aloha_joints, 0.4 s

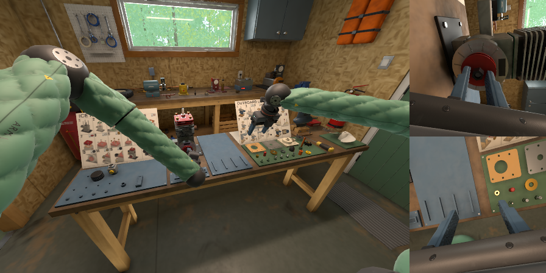R joints 121 77 -111 124 -94 80 -133, 663 -438 193, 35 0 -94, -1 -100 0, 70. L joints 115 0 -138 117 21 -91 -147, 757 -98 61, 99 -1 -14, 13 -34 93, 27. Torso joints 523. Base. Camera 148 -29 517, 83 -22 -50, -26 -97 0
[2.006, 0.004, -2.405, 2.038, 0.358, -1.589, -2.562, 0.24, 2.117, 1.350, -1.936, 2.161, -1.645, 1.397, -2.326, 0.64, 0.523, 0.000, 0.000, 0.000]

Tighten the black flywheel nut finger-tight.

[1.910, 0.100, -2.304, 2.037, 0.276, -1.633, -2.298, 0.24, 2.117, 1.347, -1.936, 2.161, -1.645, 1.398, -2.324, 0.64, 0.523, 0.000, 0.000, 0.000]
